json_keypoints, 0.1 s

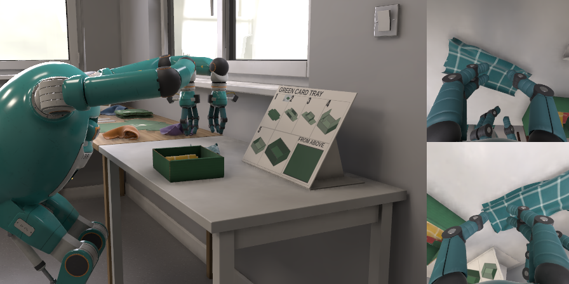R 493 75 99, 4 -2 -100, 36 93 0, 29, tips 0 -24 145, 12 22 147, -12 23 146. L 602 134 95, -2 0 -100, 39 -92 0, 30, tips 0 24 146, 12 -23 147, -12 -23 147. Base. Camera 522 -1739 365, 3 99 -17, 100 -3 -1
{"right": {"points": [488.3, 77.5, 218.5, 484.4, 52.3, 98.7, 502.0, 98.4, 98.6], "thumb": [0.0, -23.9, 145.4], "index": [11.5, 22.4, 146.5], "middle": [-11.5, 22.7, 146.2]}, "left": {"points": [604.5, 134.4, 214.6, 611.5, 110.7, 94.6, 592.1, 157.0, 94.8], "thumb": [0.0, 24.2, 145.6], "index": [11.5, -22.8, 147.0], "middle": [-11.5, -23.4, 147.0]}, "base": [0.0, 0.0, 0.000]}

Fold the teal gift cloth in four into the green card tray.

{"right": {"points": [488.7, 93.0, 212.5, 488.1, 67.6, 92.6, 501.6, 115.1, 92.7], "thumb": [0.0, -24.7, 145.1], "index": [11.5, 22.8, 146.6], "middle": [-11.5, 22.6, 146.3]}, "left": {"points": [604.7, 138.0, 206.6, 607.9, 112.9, 86.7, 593.6, 160.7, 86.7], "index": [11.5, -22.7, 147.0], "middle": [-11.5, -23.3, 147.1]}, "base": [0.0, -0.1, 0.000]}
